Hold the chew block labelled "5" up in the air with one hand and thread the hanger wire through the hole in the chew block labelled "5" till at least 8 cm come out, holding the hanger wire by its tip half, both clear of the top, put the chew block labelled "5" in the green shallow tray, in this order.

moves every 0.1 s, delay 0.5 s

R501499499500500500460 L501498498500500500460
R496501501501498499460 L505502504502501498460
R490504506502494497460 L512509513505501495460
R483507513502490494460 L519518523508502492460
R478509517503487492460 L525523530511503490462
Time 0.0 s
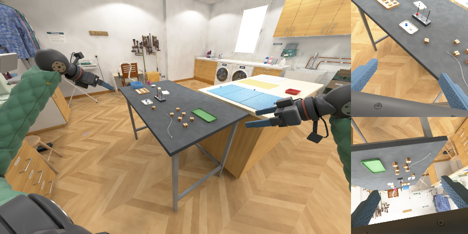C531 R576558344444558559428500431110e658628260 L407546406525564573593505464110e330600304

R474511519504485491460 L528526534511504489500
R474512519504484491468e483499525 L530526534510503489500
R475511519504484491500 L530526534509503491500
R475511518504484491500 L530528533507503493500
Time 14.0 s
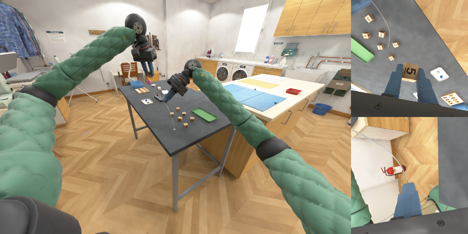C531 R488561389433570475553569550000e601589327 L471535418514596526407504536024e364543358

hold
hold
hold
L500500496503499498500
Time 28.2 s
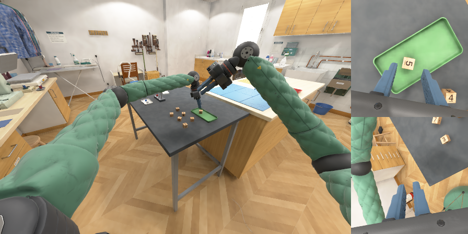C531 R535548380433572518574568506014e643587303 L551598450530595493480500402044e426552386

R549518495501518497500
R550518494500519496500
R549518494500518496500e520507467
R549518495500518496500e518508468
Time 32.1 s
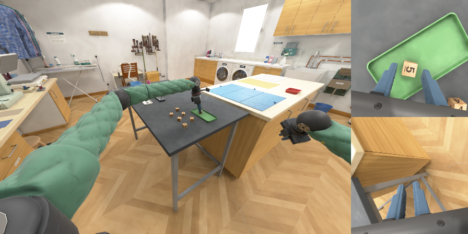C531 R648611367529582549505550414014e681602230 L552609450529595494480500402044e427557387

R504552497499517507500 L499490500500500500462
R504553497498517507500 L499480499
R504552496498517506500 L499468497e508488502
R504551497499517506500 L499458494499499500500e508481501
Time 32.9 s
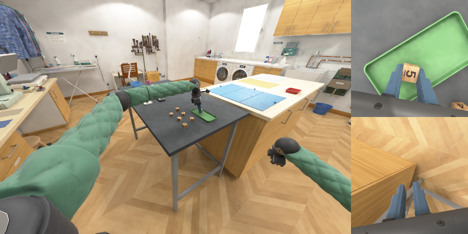C531 R652657365531590530453542422014e671623229 L553607450530595494480500402024e427555387

R504551497499516507500e478525508 L498453464486487504500
R503551497499516507500 L498452464486487504500
R503553496498517506500 L498452464486487505500
R503551498499517506500 L499452464487488505500
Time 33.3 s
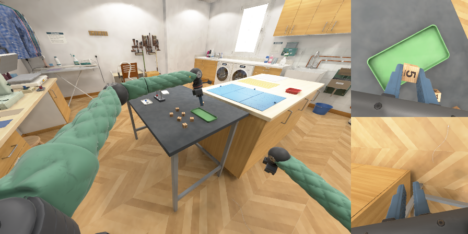C531 R655680364528594521431535437014e665633229 L552588443528595489489491401024e427546386

R503552498499517507500 L499451463486488504500
R504550498499517507500 L499452464486487504500
R503551497499517506500e473521516 L499452464486487504500e505483497
R503551498499517506500e472521518 L499453464487487504500
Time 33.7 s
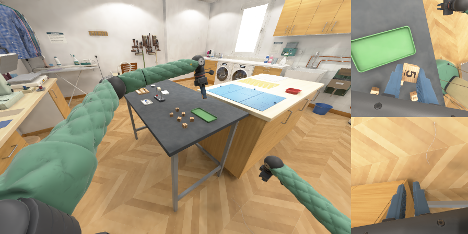C531 R657705363522597511413524458014e657642231 L552566427525593474512470405024e426538385

R503551498499517506500e473518521 L499457468488489504500
R503551498499516506500e473515523 L499463473490491503500
R502544498499514506500 L500473481492493502500
R502539498499513505500 L499481486494495501500
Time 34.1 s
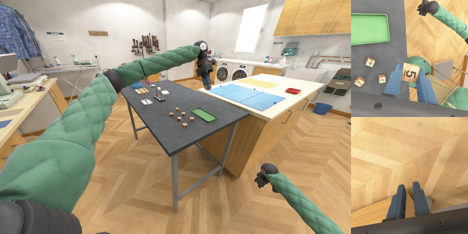C531 R658725363514599505404515478014e648650235 L551548414525589463529456415024e425530384

R502526499500510503500 L499490492
R501517499500506502500
R500508499500503501500
hold
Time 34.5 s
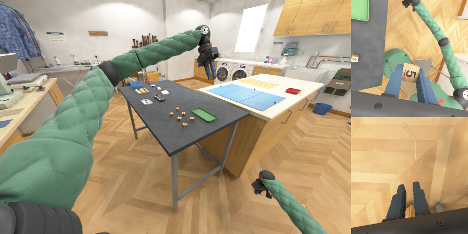C531 R660748362505600501400505502014e638657242 L551532402527584453544446428024e424523382

hold
hold
hold
hold
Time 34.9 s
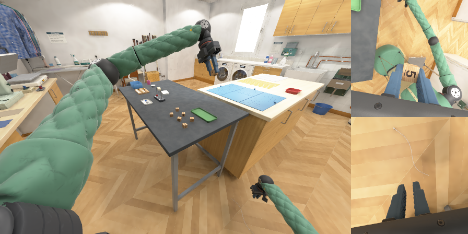C531 R660759362500600500401500515014e634658246 L551529399528582451546444432024e424523382

R501498500 L500498499
R502498500
hold
R500498499
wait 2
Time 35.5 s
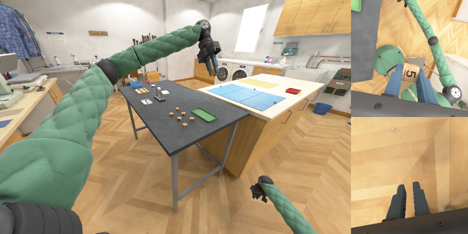C531 R661759362500600500401500515014e635658246 L551529399528582451546444432024e424523382

R500499500 L500500499
R500503500e494505509 L500503499e507507502
R499508499e495510508 L499508499e507512502
R499513499e496516507 L499513499e507518502
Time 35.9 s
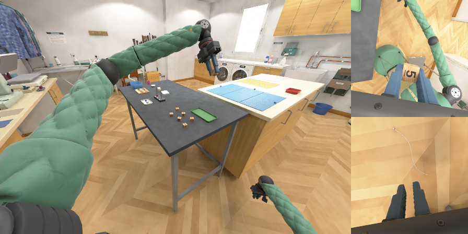C531 R661759362500600500401500515014e635658246 L551529399528582451546444432024e424523382

R500516500e497519508 L499517499e507522502
R500521500e496521509 L500521499e507525502
R500525499e494522510 L499525499e506528503
R499525499e493521510 L499526498e505528503
R499521499e495520509 L499521498e506525502
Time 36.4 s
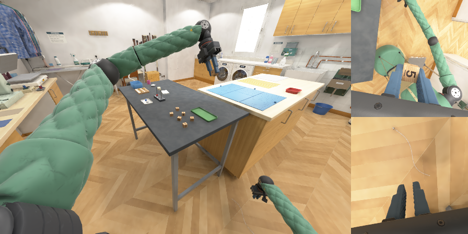C531 R661759362500600500401500515014e634659246 L551529399528582451546444431024e424524382

R500518500e496520508 L499518499e507523502
R500518500e496520508 L499518499e507524502
R499518499e496520508 L500519499e507524502
R500517500e497519507 L500518499e507522502
